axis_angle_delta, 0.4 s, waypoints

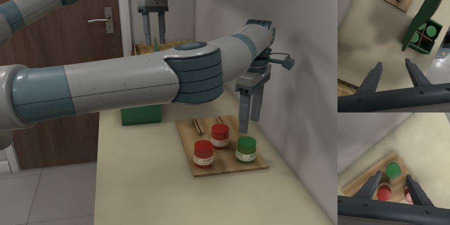R 742 -287 962, 0 0 -100, -90 -43 0, 71. L 743 318 1054, -8 -23 -97, -96 -25 14, 66. Base. Camera 144 -929 1455, 41 78 -47, 88 -47 -2

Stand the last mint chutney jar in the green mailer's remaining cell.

right position: 0.1 0.0 -5.9
left position: 0.0 0.0 0.0; rotation: -0.95 0.30 -0.04 0.1
base: 0.0 0.0 0.0
